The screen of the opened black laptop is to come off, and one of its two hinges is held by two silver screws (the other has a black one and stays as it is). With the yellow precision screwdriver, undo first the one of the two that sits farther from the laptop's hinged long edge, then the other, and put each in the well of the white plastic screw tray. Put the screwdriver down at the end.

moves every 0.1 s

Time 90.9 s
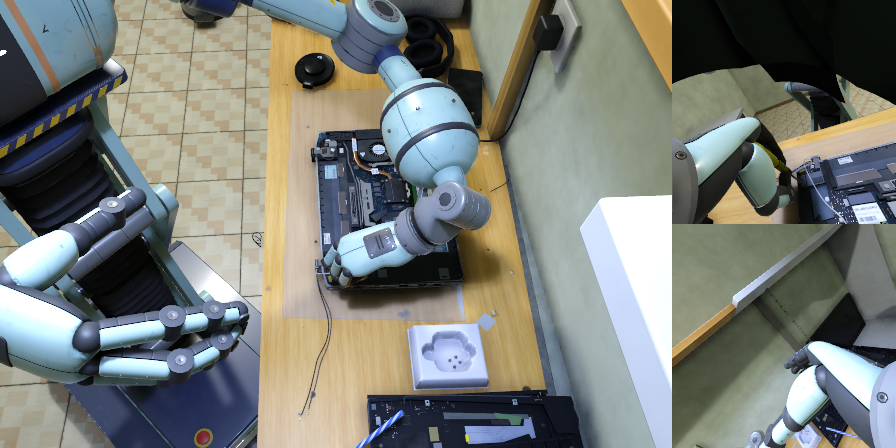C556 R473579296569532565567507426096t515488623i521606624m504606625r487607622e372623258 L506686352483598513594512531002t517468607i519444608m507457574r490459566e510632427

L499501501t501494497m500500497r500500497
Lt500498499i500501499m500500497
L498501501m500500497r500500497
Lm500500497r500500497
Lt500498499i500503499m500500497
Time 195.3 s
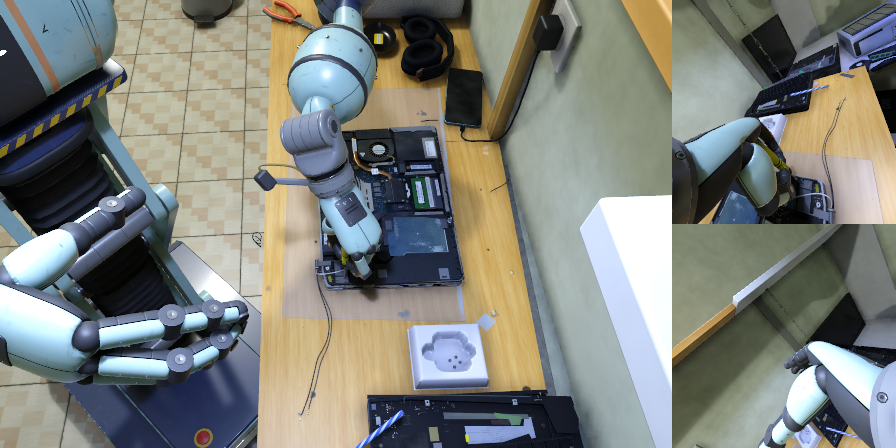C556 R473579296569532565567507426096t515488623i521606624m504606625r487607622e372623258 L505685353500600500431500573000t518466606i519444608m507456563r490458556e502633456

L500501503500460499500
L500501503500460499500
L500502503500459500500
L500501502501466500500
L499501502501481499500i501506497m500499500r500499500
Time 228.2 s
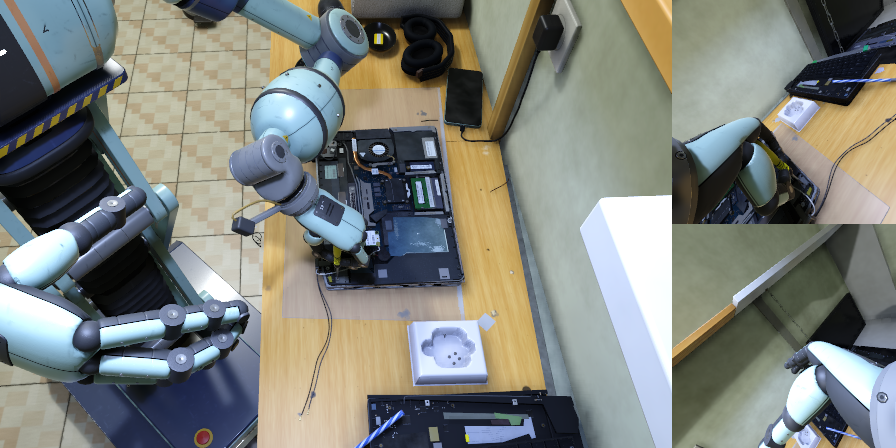C556 R473579296569532565567507426096t515488623i521606624m504606625r487607622e372623258 L502685354506600502405505531000t517465607i520445608m507455563r490457556e497650441

hold
hold
hold
L499500501500501500500
L499500501500507500500
L499501500500512500500
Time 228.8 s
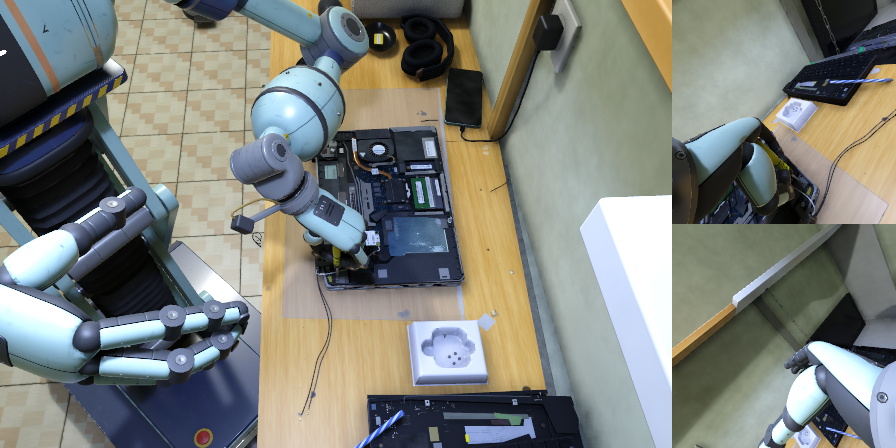C556 R473579296569532565567507426096t515488623i521606624m504606625r487607622e372623258 L502685354506600502407505535000t517465607i520445608m507455563r490457556e497649443

L499501501500509500500
L499500501
hold
hold
hold
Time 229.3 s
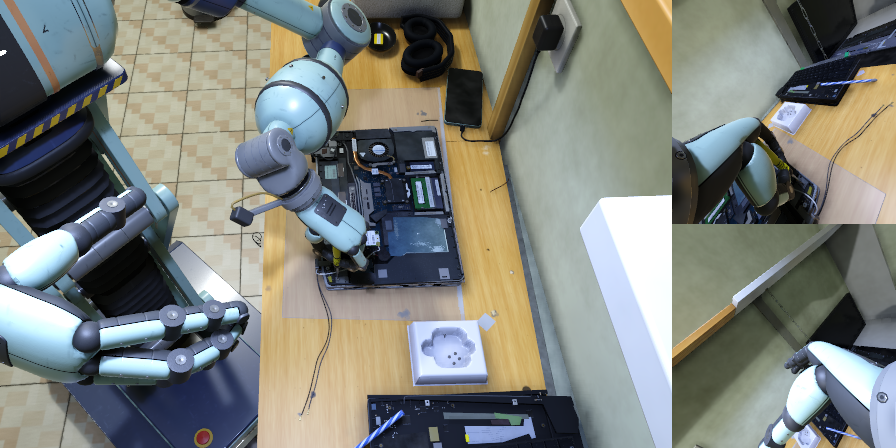C556 R473579296569532565567507426096t515488623i521606624m504606625r487607622e372623258 L502685354506600501410505543000t517465607i520445608m507455563r490457556e498647445

hold
L499500501500501500500
L499500501500507500500
L499501500500514500500
L498501501500516500500
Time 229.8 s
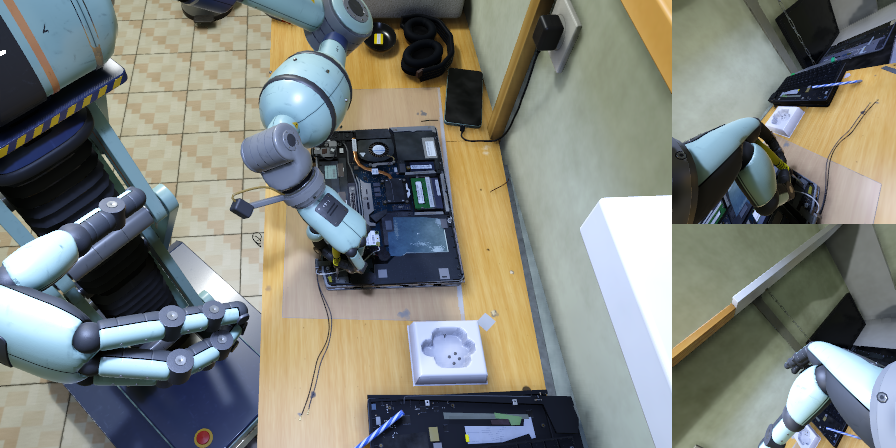C556 R473579296569532565567507426096t515488623i521606624m504606625r487607622e372623258 L502685354506600501415505552000t517465607i520445608m507455563r490457556e498645448

L498500501500516500500
L499500501500510500500
hold
L499501501
hold
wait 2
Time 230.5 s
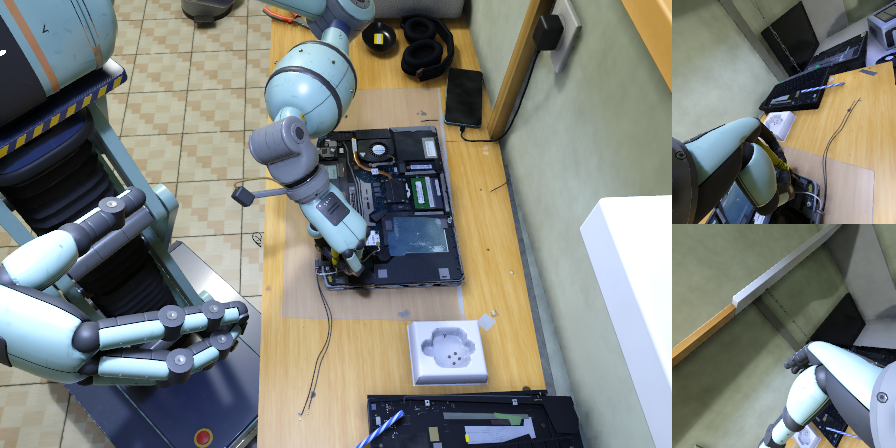C556 R473579296569532565567507426096t515488623i521606624m504606625r487607622e372623258 L502685354506600500424505564000t517465607i520445608m507455563r490457556e499641452

L499501501500504500500
L499501501500512500500
L499500501500517500500
L499501501500518501500
L499501501500514501500
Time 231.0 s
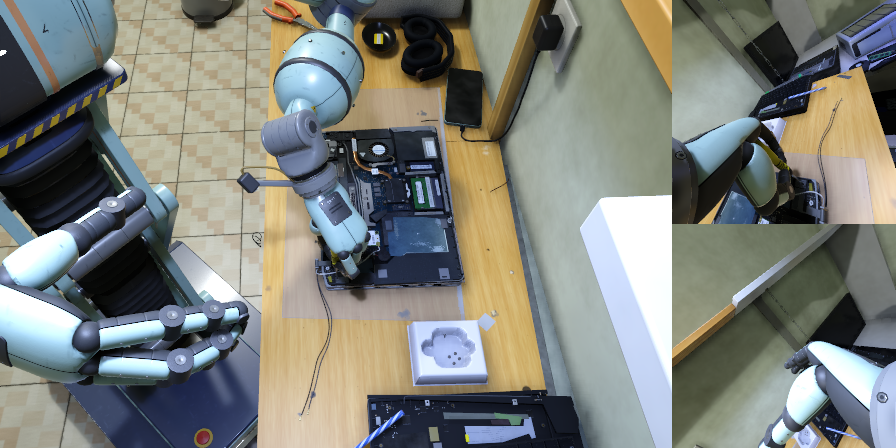C556 R473579296569532565567507426096t515488623i521606624m504606625r487607622e372623258 L502685353506600499440505580000t517465607i520445608m507455563r490457556e500636457

L499500501500507500500
hold
hold
L499501501
Lt503484491
hold
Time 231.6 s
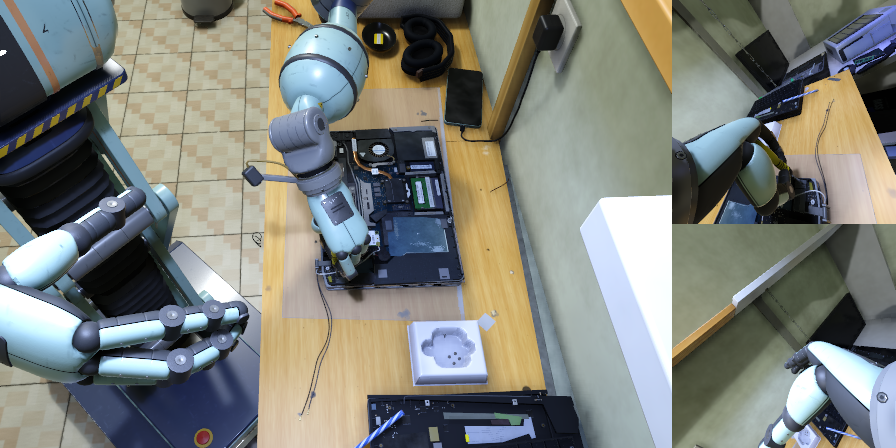C556 R473579296569532565567507426096t515488623i521606624m504606625r487607622e372623258 L502685353506600498445505583000t517465607i520445608m507455563r490457556e501634458

hold
L499501501500501500500
L499501501500506500500
L499500501500512500500
L499501502500514500500
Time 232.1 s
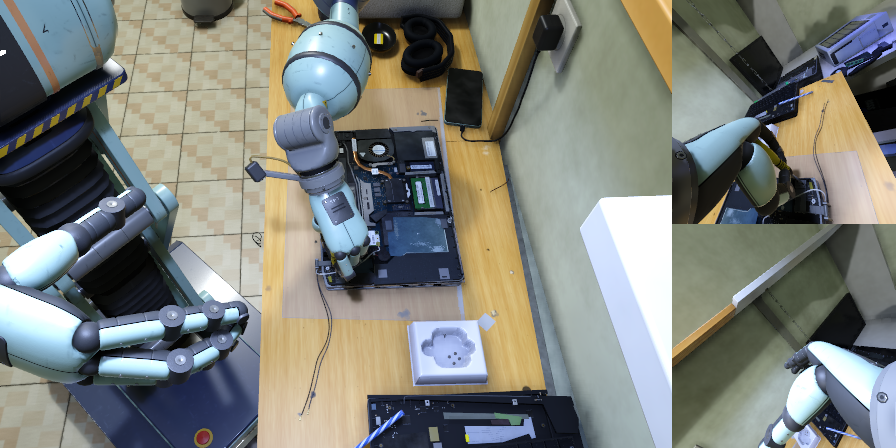C556 R473579296569532565567507426096t515488623i521606624m504606625r487607622e372623258 L502685353506600498453504588000t518465607i520445608m507455563r490457556e501632460

L499501502500513500500
L498500501500508500500
L499501501
hold
hold
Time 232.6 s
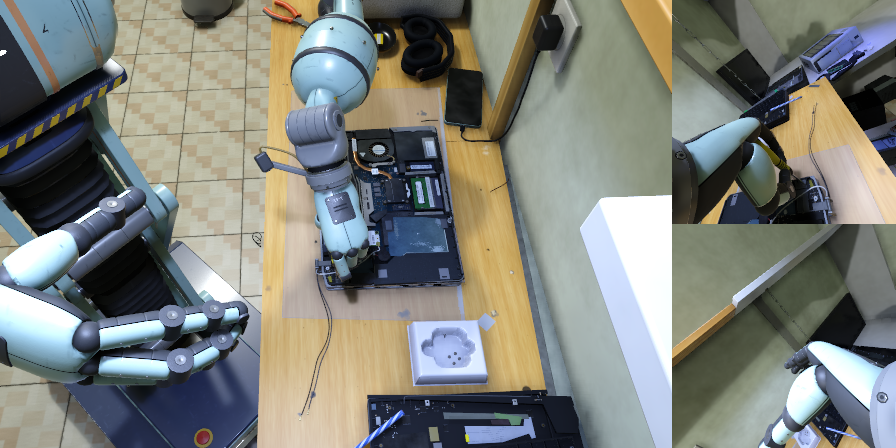C556 R473579296569532565567507426096t515488623i521606624m504606625r487607622e372623258 L502685353506600497464505593001t518465607i520445608m507455563r490457556e501629461

hold
L499500501500504500500
L499501501500510500500
L499501501500513500500
L499500502500514501500
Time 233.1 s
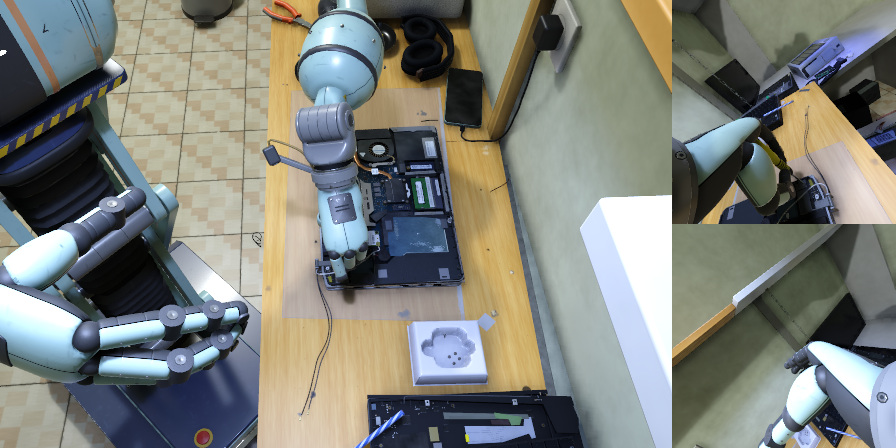C556 R473579296569532565567507426096t515488623i521606624m504606625r487607622e372623258 L502685353505600496479505598001t518465607i520445608m507455563r490457556e502627462

L499500502500512501500
hold
L499501501
hold
hold
hold
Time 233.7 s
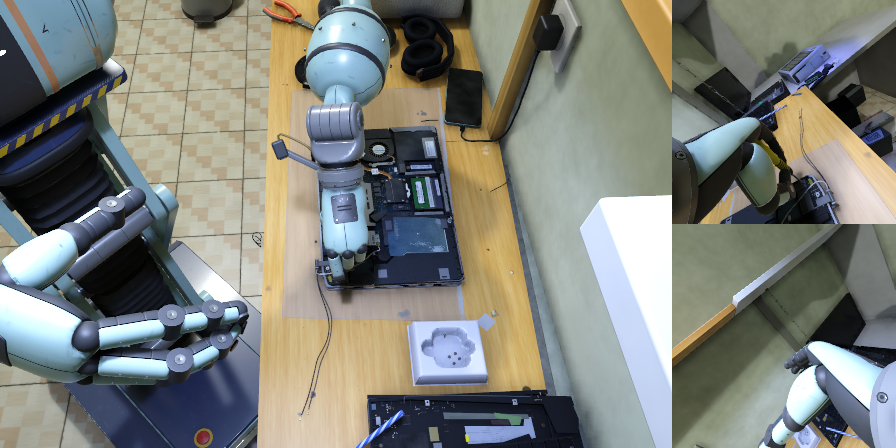C556 R473579296569532565567507426096t515488623i521606624m504606625r487607622e372623258 L502685353504600496486505599001t518465607i520445608m507455563r490457556e503625463

L499501501500501500500
L499500501500504500500
L499500502500508500500
L499501502500510500500
L499501501500511500500
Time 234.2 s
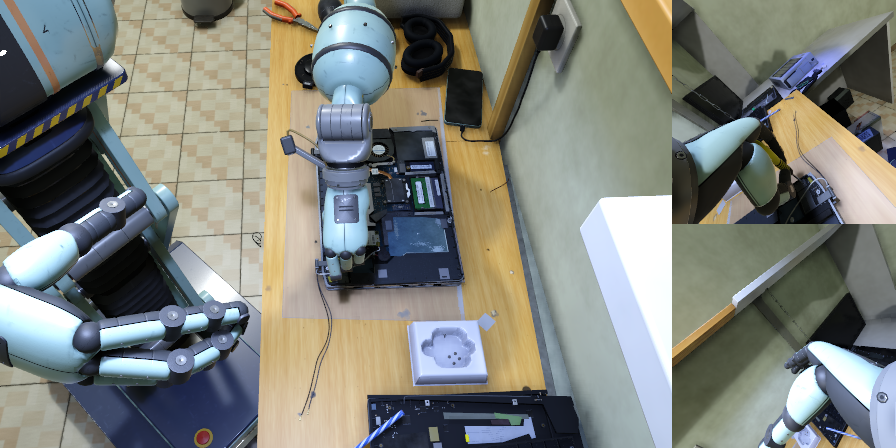C556 R473579296569532565567507426096t515488623i521606624m504606625r487607622e372623258 L502685354504600495499505600001t519465607i520445608m507455563r490457556e503624463

L499500501500511500500
L499500501500510500500
L498500501500506500500
hold
hold
L499501501
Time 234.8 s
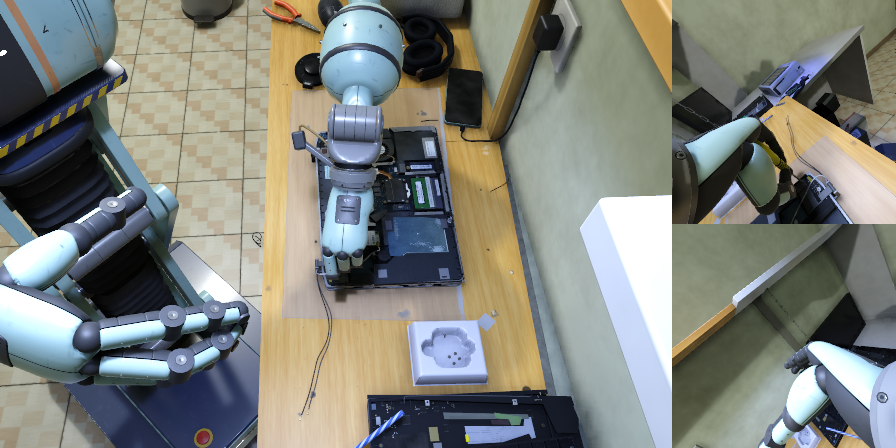C556 R473579296569532565567507426096t515488623i521606624m504606625r487607622e372623258 L502685353503600495511505599001t519466607i520445608m507455563r490457556e504623462

hold
hold
L499501501500499500500
L499501501500492500500
L498501502500485500500
L498501502500482499500
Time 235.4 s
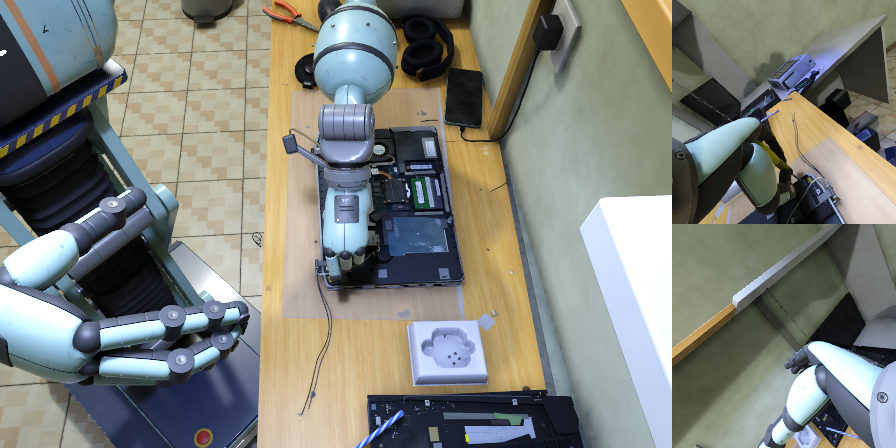C556 R473579296569532565567507426096t515488623i521606624m504606625r487607622e372623258 L502685354503600495500505600001t519466607i520445608m507455563r490457556e503623463

L498501502500483499500
L498501501500489500500
L499501501
hold
hold
Lt503477486i504520485
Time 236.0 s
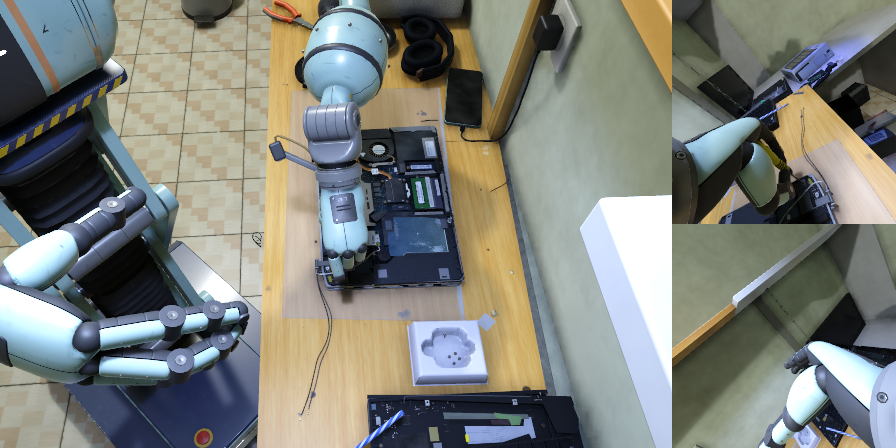C556 R473579296569532565567507426096t515488623i521606624m504606625r487607622e372623258 L502685354505600496483505599001t518465607i520445608m507455563r490457556e502626463

Lt504475484i505522483
Li505522482
Lt504475483
hold
hold
L500502502500496500500
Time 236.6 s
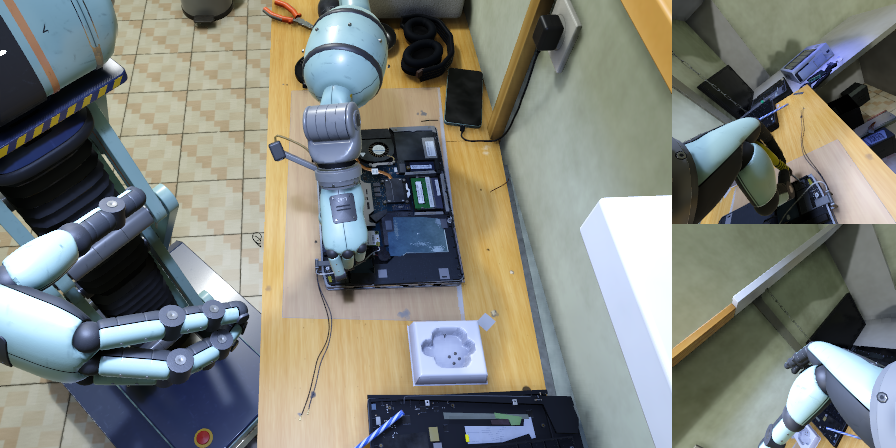C556 R473579296569532565567507426096t515488623i521606624m504606625r487607622e372623258 L502685354504600496484505599000t517465607i519445608m507455563r490457556e502626463

L500502502500489500500
L499501502500485500500
L499501502500484500500
L499501501501487499500
L499501501501493499500
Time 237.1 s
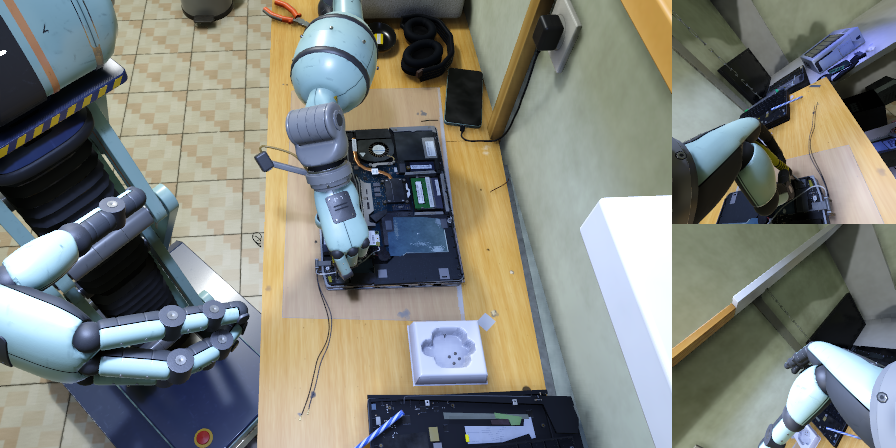C556 R473579296569532565567507426096t515488623i521606624m504606625r487607622e372623258 L502685354505600497462505592000t517465607i519445608m507455563r490457556e501630461

hold
hold
L500501502500498500500
L500501502500493500500
L499502502500487500500
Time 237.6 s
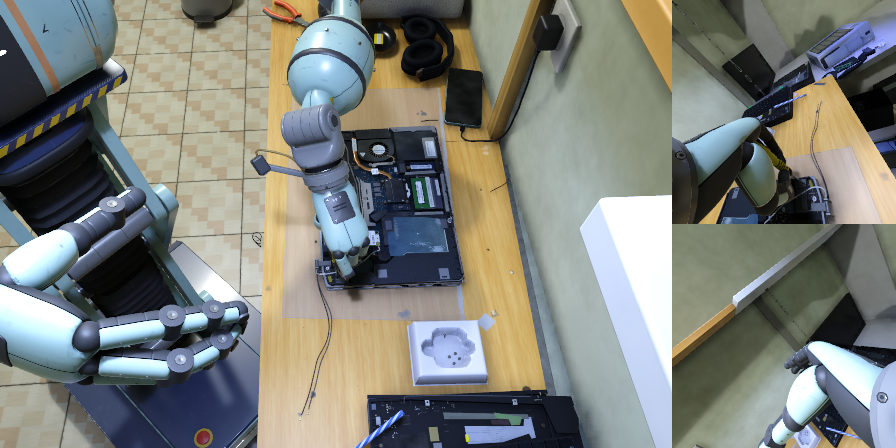C556 R473579296569532565567507426096t515488623i521606624m504606625r487607622e372623258 L502685354506600497456505590000t517465607i519445608m507455563r490457556e501631461

L499501501500484500500
L499501501500484500500
L500501502500490500500
hold
hold
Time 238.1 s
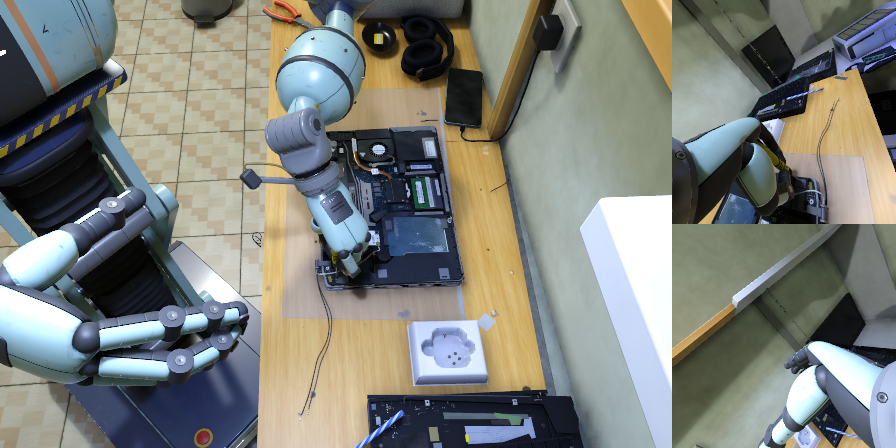C556 R473579296569532565567507426096t515488623i521606624m504606625r487607622e372623258 L502685354506600498439505579000t517465607i519445608m507455563r490457556e500636458

hold
L499501501501495500500
L499501501501487500500
L499501501500483499500
L499501502500482499500
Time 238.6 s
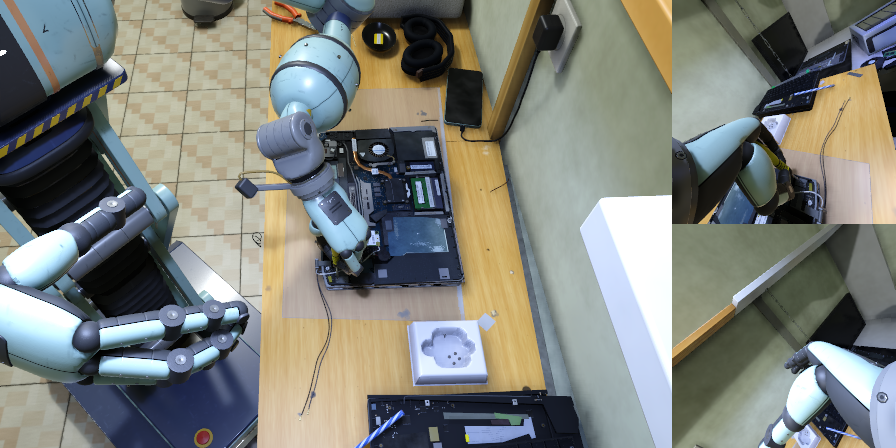C556 R473579296569532565567507426096t515488623i521606624m504606625r487607622e372623258 L502685354506600499428505569000t517465607i519445608m507455563r490457556e499640454

L499502502500481500500
L499501501500481500500
L499501501501485500500
hold
L499501501500498500500
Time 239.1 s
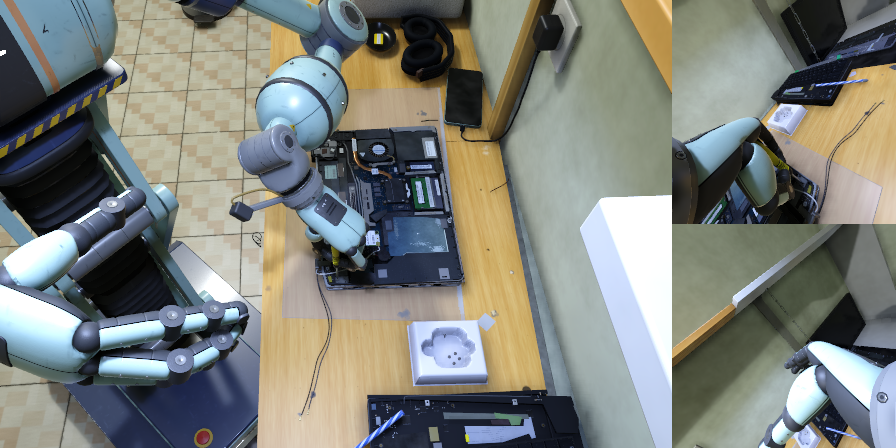C556 R473579296569532565567507426096t515488623i521606624m504606625r487607622e372623258 L502685354506600501412504548000t517465607i519445608m507455563r490457556e497647447

hold
hold
Lt504479487i505519486
L501501501500500502500t504483490i504516489
L502501500500500504500t503485492i503514491
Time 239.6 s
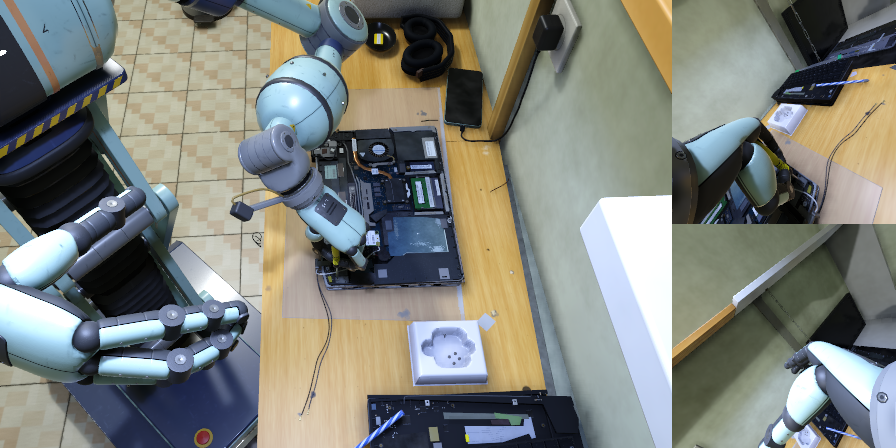C556 R473579296569532565567507426096t515488623i521606624m504606625r487607622e372623258 L502685354505600501412504547000t518465607i519445608m507455563r490457556e497647447

L502501501499500504500t503487493i503512492
L501500501499500503500t502488494i502511493
Lt502489495
Lt502490495i502510494
hold
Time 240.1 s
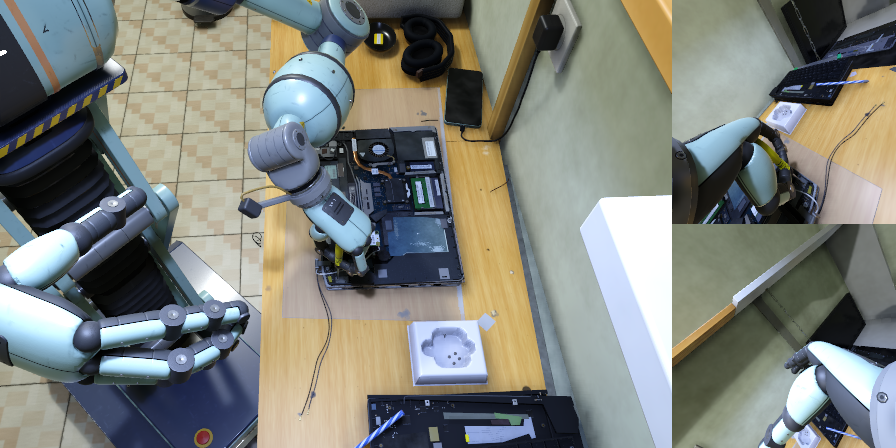C556 R473579296569532565567507426096t515488623i521606624m504606625r487607622e372623258 L503685354500600500412500547000t519465607i523445608m507455563r490457556e497646448

hold
Lt501491496
Lt502492496
L499501501500497500500i495508494
L500501501500488500500
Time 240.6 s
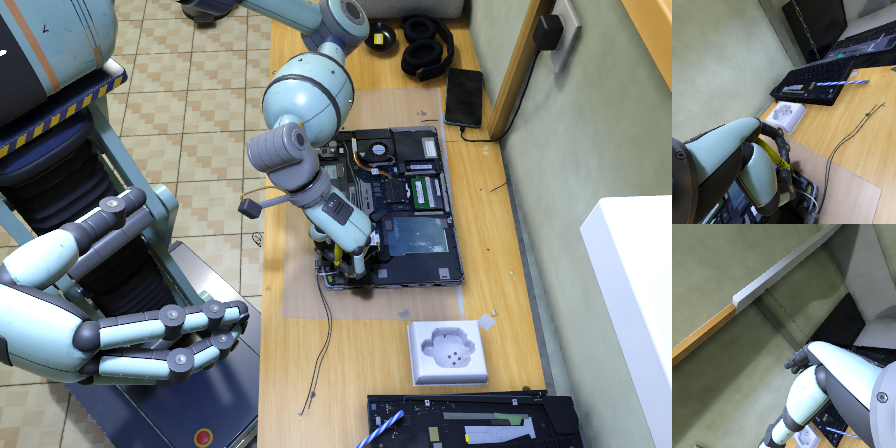C556 R473579296569532565567507426096t515488623i521606624m504606625r487607622e372623258 L503685354500600500411500546000t518466607i523446608m507455563r490457556e497647448

L500501502500480500500t502492497i497508495
L500501502500476500500t501492497i501506497
L499501503499478499500
L497501506494487497500
L495501508490495494500
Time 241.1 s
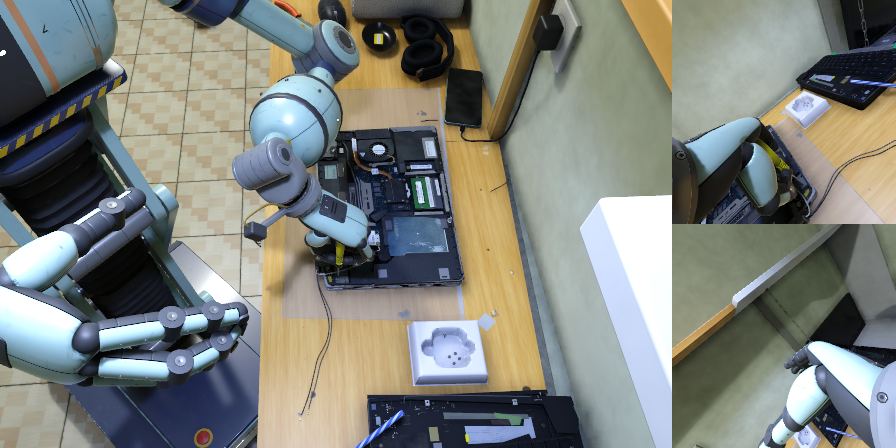C556 R473579295569532565567507426096t515488623i521606624m504606625r487607622e372623258 L503685355501600496401502513001t519466607i519445608m507455563r490457556e493654441

L495502510488499493500
L495502509489500494500t501495498i501504498
L496501505494500496500t500499499i500501499
L499501502498500498500t500501500i500499500
hold
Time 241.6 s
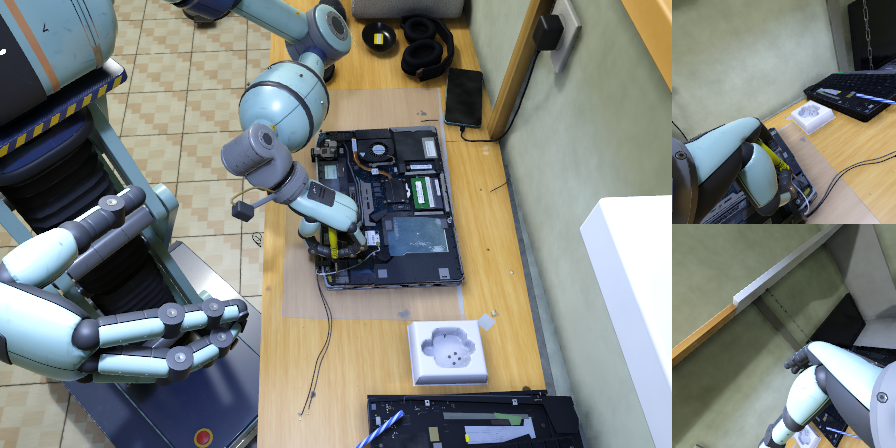C556 R473579296569532565567507426096t515488623i521606624m504606625r487607622e372623258 L501686357510598482401512511002t519466607i519445608m507455563r490457556e490654450

Lt500502500i500499500
L499500501i500499500
Lt500504500i499496500
Lt500505500
Lt500502500i500496500m500501502r500501502
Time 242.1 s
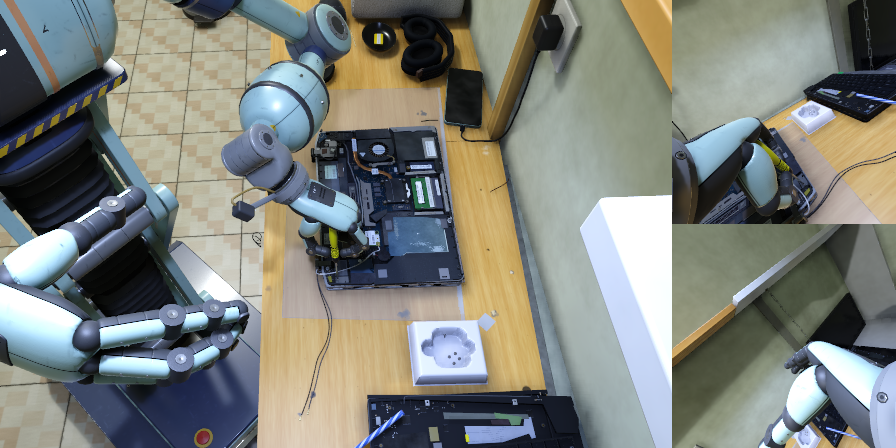C556 R473579296569532565567507426096t515488623i521606624m504606625r487607622e372623258 L501686357510598482401512511008t519471607i518441608m507455563r490457556e490654450

Lt499499500i500497500m500501506r500501505
Lt499496500m500502507r500501505
Lm500501507r500501505
Lm499500506r500501505
Lr500501504
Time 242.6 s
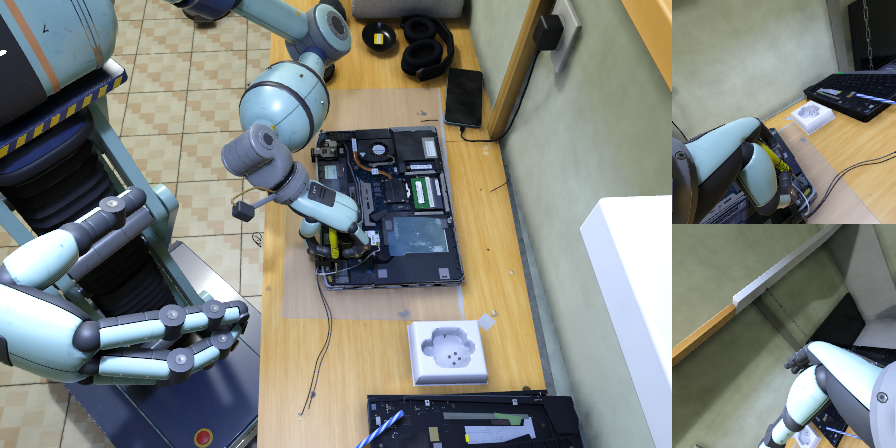C556 R473579296569532565567507426096t515488623i521606624m504606625r487607622e372623258 L501686357510598482401512511006t518469607i518438608m507457572r490459563e490654450

Lr500501503
hold
hold
Lt499500500
L499501501
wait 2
L499499501
L499498500500499500500
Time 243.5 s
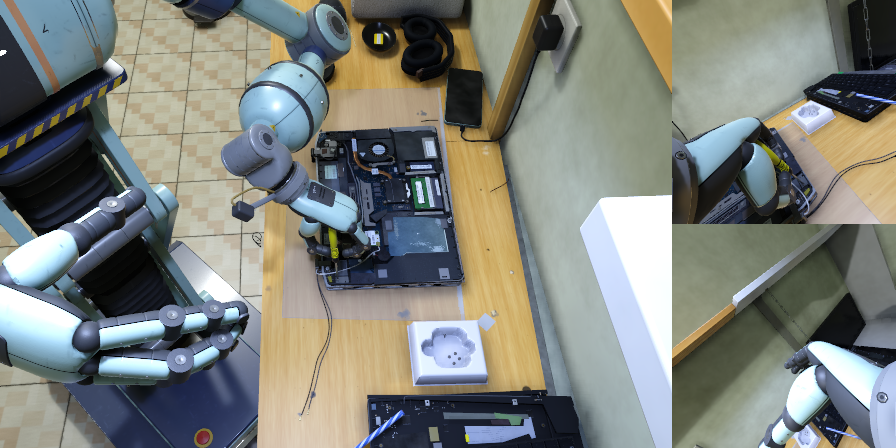C556 R473579296569532565567507426096t515488623i521606624m504606625r487607622e372623258 L501686357510598482401512511006t517468607i518438608m506457574r490460566e490654450

L500497500500502500500
L501498500500518500500
L503499500500535500500
L504499501500542500500
L504499501499543500500e517450528
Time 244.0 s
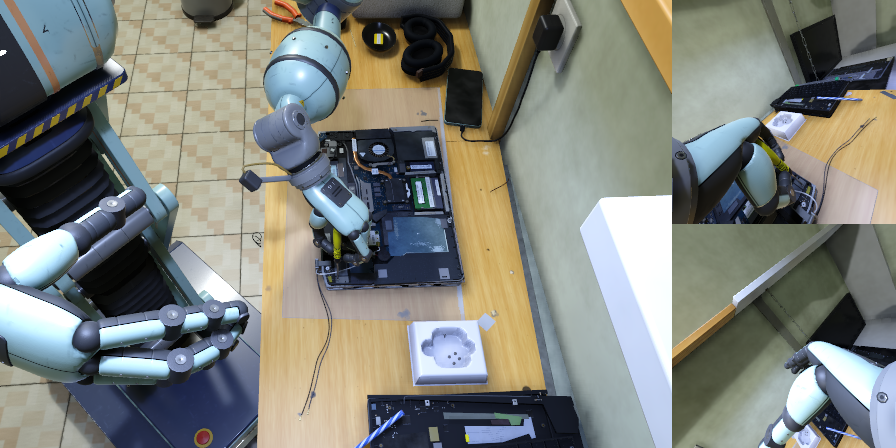C556 R473579296569532565567507426096t515488623i521606624m504606625r487607622e372623258 L503685356500598480419512558006t517469607i518438608m506457574r490460566e495640463

L504499500499540501500
L503499499500535501500
L502499498500532501500
L502499499499529500500
L501498499499525500500e513488486
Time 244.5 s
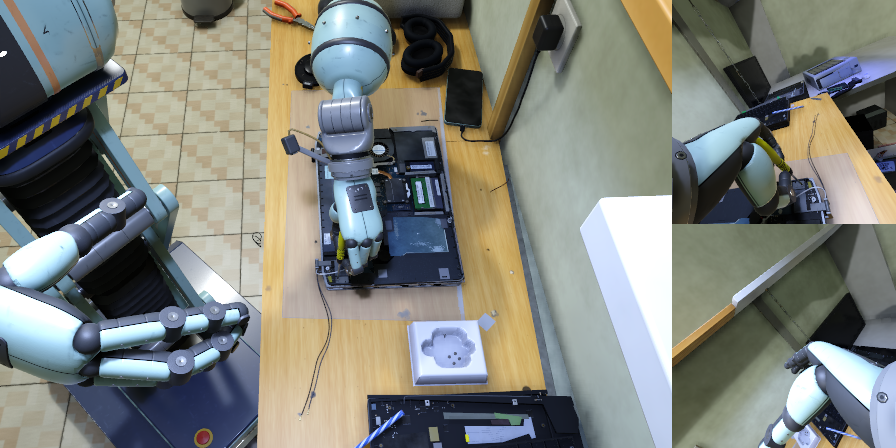C556 R473579296569532565567507426096t515488623i521606624m504606625r487607622e373623258 L504685355487598484469511594006t517468607i518438608m506457574r490460566e500622469

L501499499499524500500
L501499499499524500500
L499499498500524501500
L498499497500525501500m500500501
L498498497500526500500
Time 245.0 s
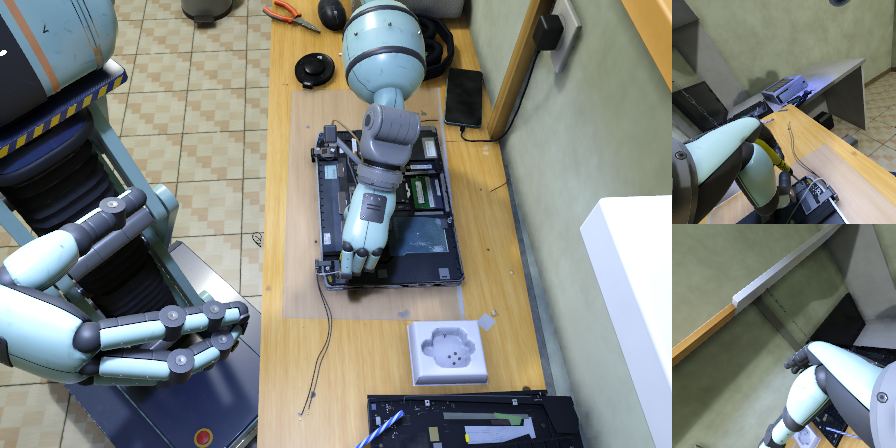C556 R473579296569532565567507426096t515488623i521606624m504606625r487607622e372623258 L505685354481598490509512599006t517468607i518438608m506457574r490460566e505619463

L498498497499530500500
L497498496499538500500
L497498496500536500500
L498498498500519500500
L499499501500505500500
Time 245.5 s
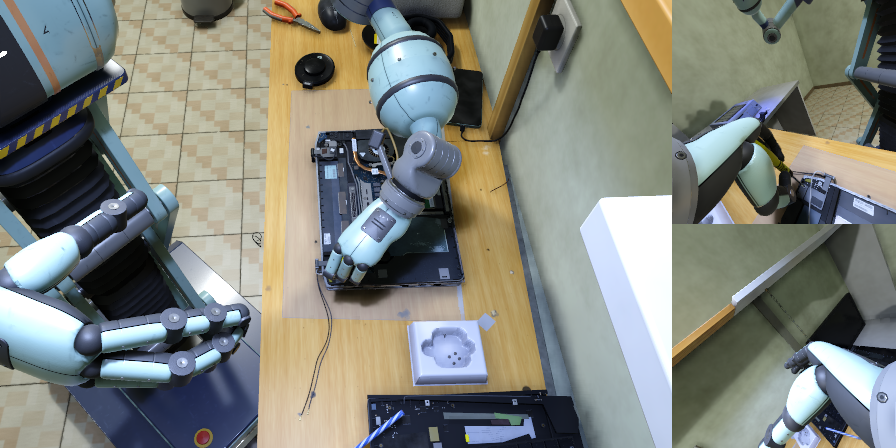C556 R473579295569532565567507426096t515488623i521606624m504606625r487607622e372623258 L504685352478598501559512580006t517468607i518438608m506457574r490460566e508626448

hold
hold
hold
L499500500
hold
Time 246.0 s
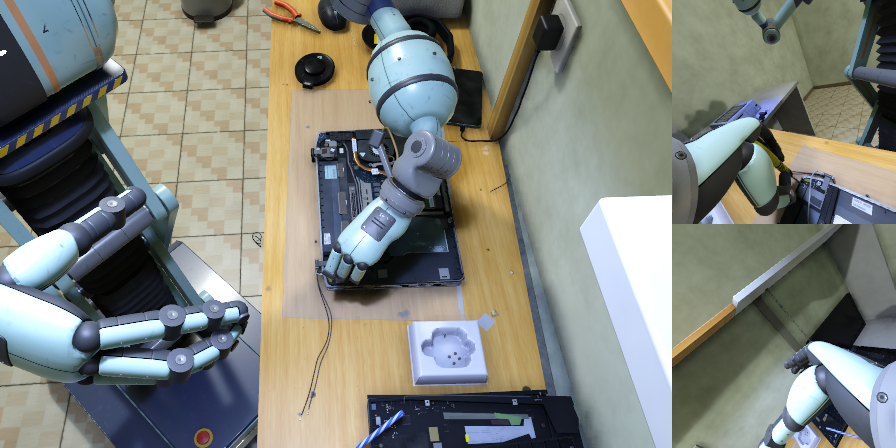C556 R473579296569532565567507426096t515488623i521606624m504606625r487607622e372623258 L504685352478598501559512580006t517468607i518438608m506457574r490460566e508626448

L499501501
L499501502
L499501502
L499501501t500497500i500503500
Lt500495499i500505500
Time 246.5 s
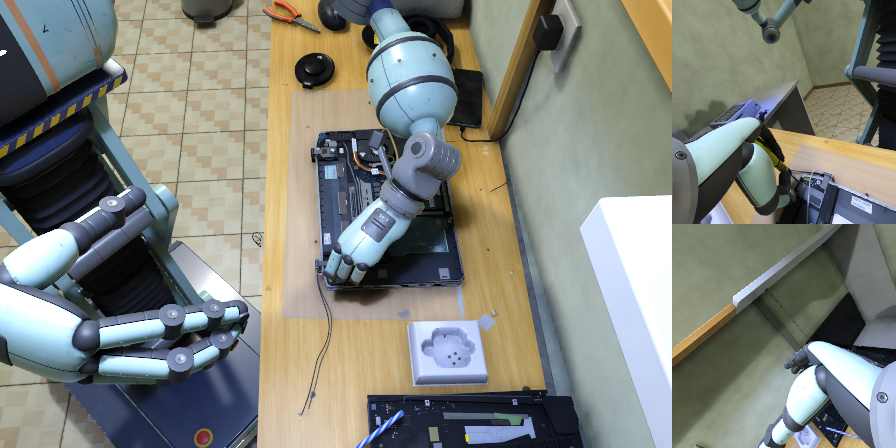C556 R473579296569532565567507426096t515488623i521606624m504606625r487607622e372623258 L504686353478598501559512580004t517467607i518439608m506457574r490460566e508626448

Li500505500
Lt500501500i500505500
Li500505500
Li501505500
Lt500499499i500501499
